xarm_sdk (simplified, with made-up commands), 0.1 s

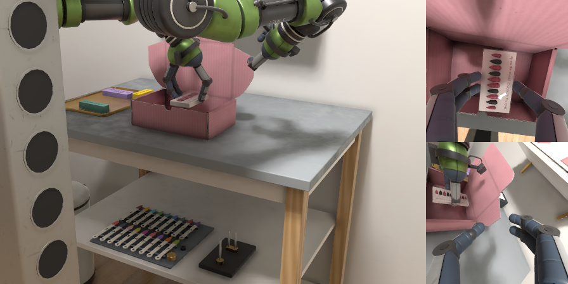R 493 -204 976, 64 69 -35, 66 -26 70, 41, tips 0 -30 145, 12 29 147, -12 29 147. L 473 -22 847, 23 3 -97, 7 -100 -1, 51, tips 0 34 145, 12 -34 147, -12 -34 147. Base. Camera -609 -677 1170, 83 45 -34, 48 -88 2
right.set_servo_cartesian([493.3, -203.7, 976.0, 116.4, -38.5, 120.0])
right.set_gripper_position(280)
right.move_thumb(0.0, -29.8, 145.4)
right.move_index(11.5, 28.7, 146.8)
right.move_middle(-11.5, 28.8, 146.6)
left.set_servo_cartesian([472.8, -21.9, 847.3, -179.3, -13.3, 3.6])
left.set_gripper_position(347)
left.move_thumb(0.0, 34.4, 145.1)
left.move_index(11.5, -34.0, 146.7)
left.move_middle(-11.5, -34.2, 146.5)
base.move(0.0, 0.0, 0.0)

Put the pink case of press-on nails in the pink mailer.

right.set_servo_cartesian([493.3, -203.9, 975.9, 116.3, -38.5, 120.0])
right.set_gripper_position(281)
right.move_thumb(0.0, -29.9, 145.4)
right.move_index(11.5, 29.1, 146.9)
right.move_middle(-11.5, 28.6, 146.7)
left.set_servo_cartesian([473.9, -36.3, 813.3, -180.0, -13.8, 0.4])
left.set_gripper_position(246)
left.move_thumb(0.0, 26.1, 143.7)
left.move_index(11.5, -26.3, 145.7)
left.move_middle(-11.5, -26.5, 145.5)
base.move(0.0, -0.1, 0.0)
